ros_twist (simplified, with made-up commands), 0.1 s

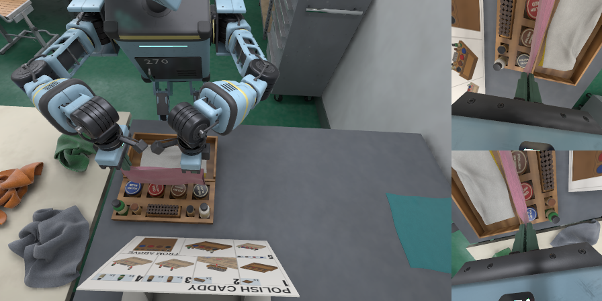R 601 -96 179, 1 0 -100, 99 -11 1, 2. L 621 105 177, 0 0 -100, -100 10 0, 2. Base. Camera 944 144 770, -54 8 -84, 8 100 4

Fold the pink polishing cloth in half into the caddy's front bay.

right_twist: {linear: {x: -0.018, y: -0.014, z: -0.064}, angular: {x: 0.04, y: -0.09, z: 0.01}}
right_gripper: {position: 0.000}
left_twist: {linear: {x: -0.015, y: -0.011, z: -0.064}, angular: {x: 0.01, y: -0.08, z: -0.01}}
left_gripper: {position: 0.000}
cmd_vel: {linear: {x: 0.000, y: 0.000}, angular: {z: 0.00}}
